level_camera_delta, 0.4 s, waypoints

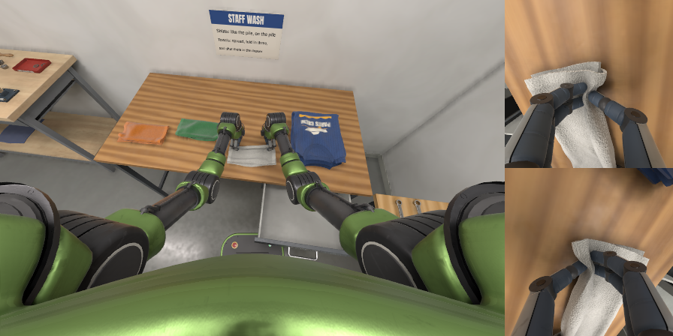R 98 819 552, 8 97 -21, 38 -23 -90, 3, tips 0 -10 143, 12 10 145, -12 11 145. L -90 818 554, -9 98 -20, 40 22 89, 1, tips 0 8 142, 12 -11 145, -12 -11 145. Base. Head 0 63. Camera 1663, 0 89 45, 100 0 0

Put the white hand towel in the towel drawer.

R502367423532495510498t500519490i500485494m500484493 L498367419531501490499t500482490i500515493m500515493 B500500500
